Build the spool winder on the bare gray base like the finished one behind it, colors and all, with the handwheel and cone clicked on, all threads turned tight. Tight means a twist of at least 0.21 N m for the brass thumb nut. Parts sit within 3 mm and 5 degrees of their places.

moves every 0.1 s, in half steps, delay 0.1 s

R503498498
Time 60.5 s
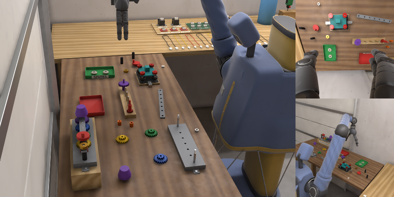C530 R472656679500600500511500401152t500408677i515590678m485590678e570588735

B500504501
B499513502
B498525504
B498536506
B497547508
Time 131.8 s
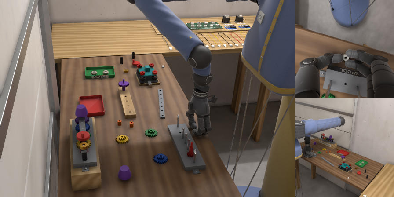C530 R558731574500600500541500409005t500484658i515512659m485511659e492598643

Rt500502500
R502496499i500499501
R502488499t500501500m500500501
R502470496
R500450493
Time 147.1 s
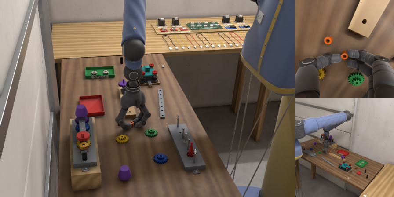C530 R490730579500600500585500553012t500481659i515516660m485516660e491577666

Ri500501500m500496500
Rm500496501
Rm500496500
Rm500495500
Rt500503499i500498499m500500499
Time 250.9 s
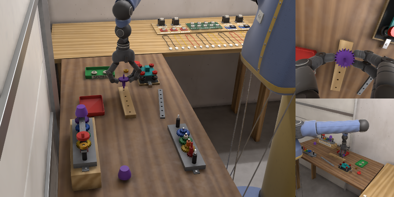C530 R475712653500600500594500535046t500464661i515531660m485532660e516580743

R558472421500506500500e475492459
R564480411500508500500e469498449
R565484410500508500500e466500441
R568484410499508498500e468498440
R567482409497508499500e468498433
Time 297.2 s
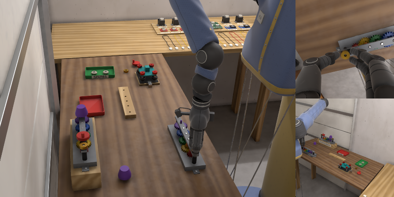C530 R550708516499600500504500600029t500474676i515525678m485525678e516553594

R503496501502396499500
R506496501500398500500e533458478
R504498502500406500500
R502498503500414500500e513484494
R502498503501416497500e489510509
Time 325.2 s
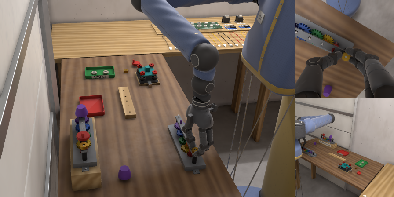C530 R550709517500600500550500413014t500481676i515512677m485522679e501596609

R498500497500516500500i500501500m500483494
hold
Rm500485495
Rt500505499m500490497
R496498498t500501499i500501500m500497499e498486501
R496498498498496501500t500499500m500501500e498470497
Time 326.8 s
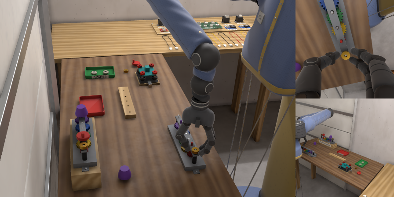C530 R549709516500600500600500493028t500474676i515526678m485525679e504580605

R503498498500410500500i500499500
R503500498502406499500
R502496499502404499500
R503498498500404500500
R500498500500404500500i500494498
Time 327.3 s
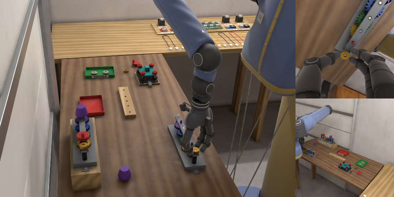C530 R550709516500600500576500565029t500475676i515527679m485524679e507572601

R496498501500406500500i500488497
R488500503499438503500i500483496
R474504505499474506500i500479495
Ri500476494
Ri500474493
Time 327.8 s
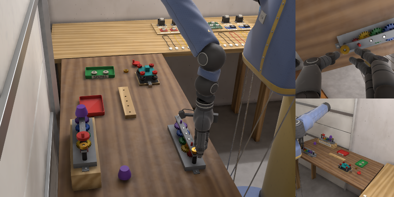C530 R554709515502600500517499599034t500474676i515538680m485524679e510567599

Ri500472493
Ri500470492
R469502501i500468491
R476502499498494508500i500466490
R484500498498498508500i500465489
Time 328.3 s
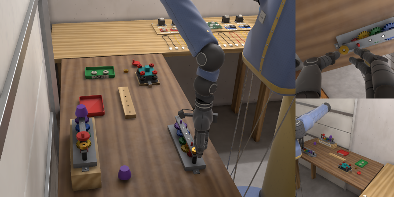C530 R554709516503600501518498598033t500474676i515535680m485524679e509567599

R493498497i500464488e506488494
R501496497i500464487e505482497
R501492494496494505500i500464487
R496488493i500466486
R493488493
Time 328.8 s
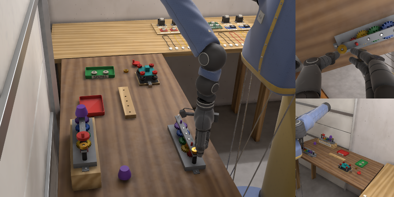C530 R555709517502600501520498598029t500474677i515526679m485524679e510566598

R498490494498496504500i500487494
R496494493498494501500i500493497
R486496493498492501500i500495498
R480498494498494501500i500497499
R480500494i500498499
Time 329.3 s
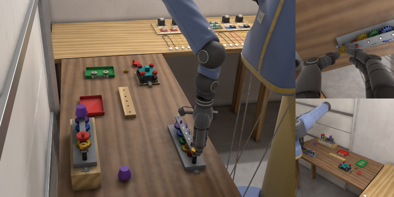C530 R553707516501600500515499599022t500474676i515513674m485524679e510564599

R488500496i500499500
Ri500501501
Ri500503502
Ri500508502
Rt500499500i500511502m500501499
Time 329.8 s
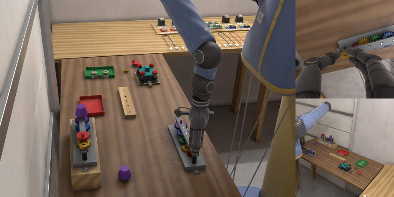C530 R550707516500600500514500599023t500474676i515514675m485524679e510564600

R502498499i500510502
Rm500501500
Rt500499500
hold
hold
R502502499
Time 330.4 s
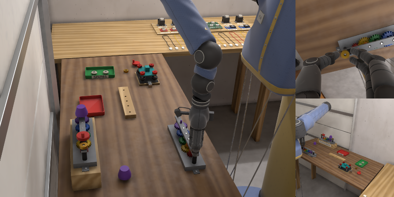C530 R550707516500600500514500599030t500473677i515526678m485525678e510564600

R502508499
R503508501
R503506501
hold
hold
Rt500505500i500496500m500495500
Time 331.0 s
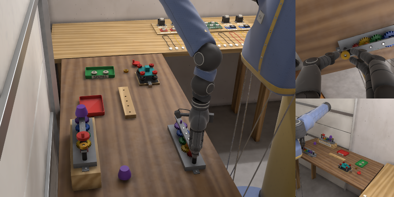C530 R550709515500600500514500599030t500473677i515525678m485525678e510565599

R503502501
Rt500505500m500494500
Rt500505500i500496501m500495500
Rt500499500
Rt500499500i500496501
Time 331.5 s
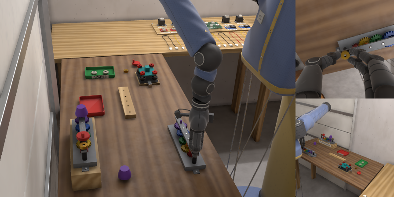C530 R550709516500600500514500599021t500478677i515522678m485519679e510565599

Rt500502499i500499500
R502504499t500517494i500490497m500488496
Rt500531486i500480492m500478491
Rt500538479i500474488m500471485
Rt500533482i500478490m500472486
Rt500530485i500480492m500474488
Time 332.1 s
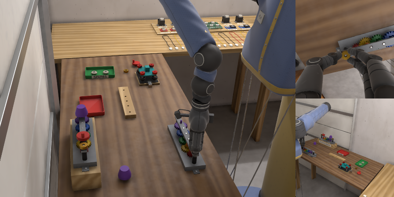C530 R550709515500600500514500599014t500481676i515517676m485517678e510565599

Rt500529486i500481493m500475489
R502500503500504500500i500482493
R501500502500508500500t500528486
R501500502500512500500i500483493m500476489
R501500502498518501500t500527487m500476490
R501500502498528501500i500484494
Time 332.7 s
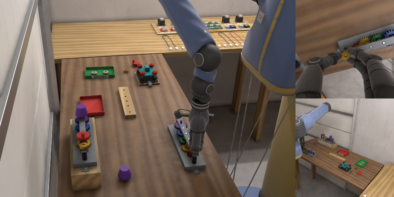C530 R550709515500600500517500599014t500481676i515517676m485517678e510566599

R502500503500546500500
R502500503500568500500e489528509
R502500503500584500500
R504500499498588501500t500525488i500489496m500474489
R506500498499588503500t500524489i500493497m500474489
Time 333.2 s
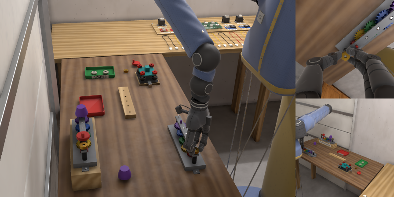C530 R549709516500600500562500578013t500481676i515513676m485520679e507571602

R504500499501588502500t500522490i500494498m500476490
R504500499500588500500t500521491i500495498m500477490e489536512
R506500498498588501500i500497499
R507498496498578501500t500518492i500501500m500478492
R506498494500562500500t500517493i500505502m500478492
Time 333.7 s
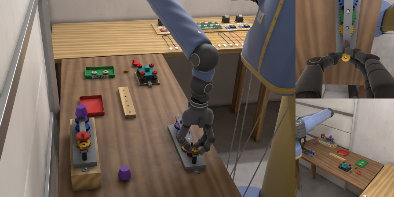C530 R549709517500600500600500510011t500482675i515508674m485522679e504581605

R506498494500542500500t500516493i500507502m500478492
Rt500515494i500509503m500479492
R505500490501508502500t500513494i500502500m500482494
R505500490501504502500t500512495
Rm500483494
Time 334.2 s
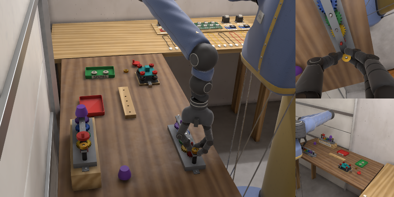C530 R549709518501600500598499479009t500483675i515507674m485522679e503585607

R505500490499524503500i500504501
R506500491499562503500t500512495e497520502
R505500490498578501500t500513495i500503501m500482494e498524501
R502500489501550502500i500504502m500480493e499518498
R502500492501520502500t500517493i500503502
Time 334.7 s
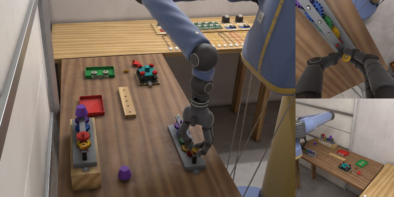C530 R549709518500600500585499447011t500481676i515505672m485524679e502588608

R502500492m500479493
Rt500517493i500504503
Ri500505503m500480494
R501494490501504497500t500510495i500509504m500486495e502488496
R501490490501502497500t500501499i500516506m500495498e504474495
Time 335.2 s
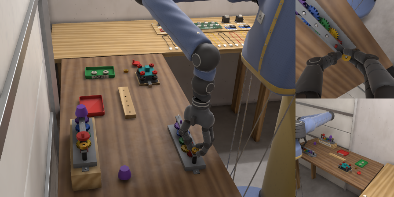C530 R550709518499600500582501443012t500480677i515504672m485524680e502589607

R501490490502500499500t500495499i500519506m500500498e506468491
R499494491500486500500i500520506e506468494
R497498492500450500500t500493501i500520506m500501499e507466493
R499500496502422499500t500498501i500514504e507466493
R502498499500414500500i500502500
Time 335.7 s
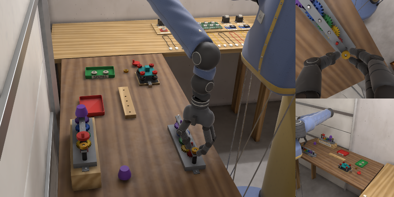C530 R549708516500600500591500459027t500475676i515524678m485524678e504580605

R503496498500414500500i500497499e502488499
R504498499500410500500i500495499
R503498498500408500500
R503496498500408500500
R503498498502414499500
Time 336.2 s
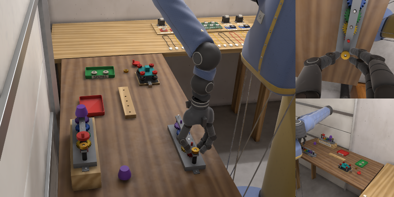C530 R549708516500600500595500533028t500474677i515526678m485524678e506573603

R502502499500446500500e509478492
R502504499500480500500
hold
hold
R503500501t500505500i500495500m500496500
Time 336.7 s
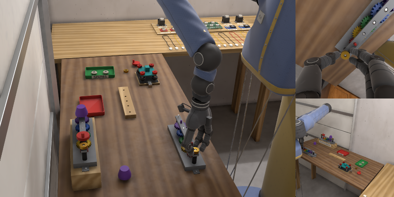C530 R549709516500600500567500574028t500474677i515524678m485524678e509568600

Rt500506500m500495500
Rt500506500i500495500
R502502499t500501500i500495500m500495500
Rt500510496i500494498m500494498
Rt500521490i500486494m500486494
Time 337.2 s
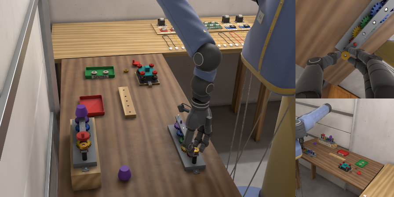C530 R550709516500600500567500574019t500478677i515519678m485520678e509568600

Rt500527487i500483493m500481492
Rt500525488i500485494m500483493
Rt500527487i500483493m500481492
R503498501500502500500
R503498501500504500500
R504498502498508501500
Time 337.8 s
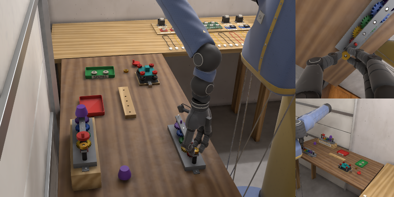C530 R549709516500600500568500574013t500481676i515517677m485518677e509568600

R504498502498514501500
R504498502500522500500
R504498502500534500500
R504498502500558500500
R504498502500578500500t500525488i500485494
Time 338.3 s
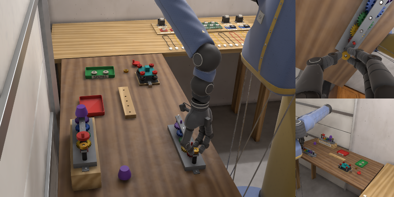C530 R549709516500600500577500564013t500482676i515516676m485518677e507571601

R504498502500572500500
R506498501500556500500e494518506
R506498498500532500500i500488495m500478491
hold
Ri500492496
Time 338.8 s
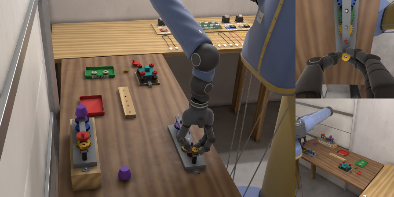C530 R549709517500600500599500514012t500482676i515512675m485521677e505577604

hold
R504498495500508500500t500523489i500494497m500478491
R505498497498542501500
R505498497498578501500
R504498495500566500500m500475490
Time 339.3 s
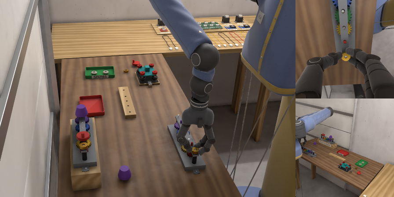C530 R549709517500600500600500507012t500482676i515512675m485521678e504578605

R505496492501532502500t500523489i500497499m500473489
hold
hold
Rt500521490i500500499m500475490
Rt500510496i500500499m500489496
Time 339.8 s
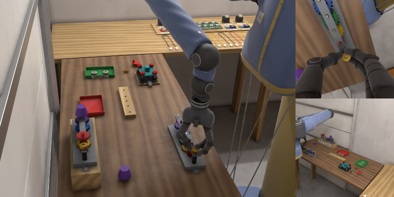C530 R549709517500600500596500472011t500482675i515508674m485523678e504582605

Rt500499500i500501500m500500501
Rt500498500i500502500m500501500
Rt500497500i500503500m500502500
Rt500497499i500505500m500503499
Rt500493500i500516502m500507499
Rt500493501i500521504m500507500
Ri500525504m500503500
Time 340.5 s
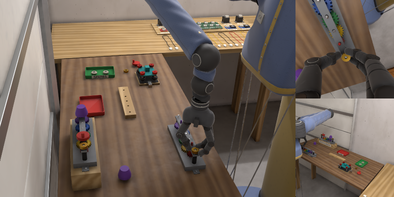C530 R549709518499600500596501471019t500477675i515509673m485527678e504582605

R502498496t500497501i500515503m500498501
Ri500503501m500496500
R501486502i500497500
R501468504
R493458526500506500500i500497500
